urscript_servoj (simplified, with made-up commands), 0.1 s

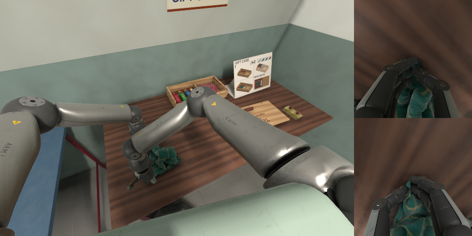R joints 80 -8 -118 94 -63 -12 148, 344 90 819, 1 1 -100, 71 70 2, 2, tips 0 -19 145, 23 2 147, 0 1 147, -23 13 147. L joints 86 15 -123 84 -56 0 -64, 515 92 819, -2 0 -100, 71 -70 -1, 0, tips 0 10 145, 23 0 147, 0 -7 148, -23 -1 147. Torso joints 813. Base. Head -12 50. Camera 129 -16 1535, 63 -13 -77, -21 -98 0
right: servoj([1.4018, -0.1436, -2.0628, 1.6446, -1.1022, -0.2120, 2.5761])
right: rq_move(250)
right: set_thumb([0.000, -0.019, 0.145])
right: set_index([0.023, 0.002, 0.147])
right: set_middle([0.000, 0.001, 0.147])
right: set_ring([-0.023, 0.013, 0.147])
left: servoj([1.5081, 0.2577, -2.1508, 1.4703, -0.9797, 0.0087, -1.1191])
left: rq_move(255)
left: set_thumb([0.000, 0.010, 0.145])
left: set_index([0.023, 0.000, 0.147])
left: set_middle([0.000, -0.007, 0.148])
left: set_ring([-0.023, -0.001, 0.147])
set_torso([0.813])
set_base([0.000, 0.000, 0.0000])
set_head([-0.2104, 0.8714])

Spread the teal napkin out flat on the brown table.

right: servoj([1.3968, -0.1402, -2.0670, 1.6413, -1.0935, -0.2143, 2.5702])
right: rq_move(255)
right: set_thumb([0.000, -0.013, 0.145])
right: set_index([0.023, 0.000, 0.147])
left: servoj([1.5019, 0.2535, -2.1549, 1.4592, -0.9771, 0.0110, -1.1247])
left: set_thumb([0.000, 0.004, 0.145])
left: set_middle([0.000, -0.007, 0.146])
left: set_ring([-0.023, 0.000, 0.147])
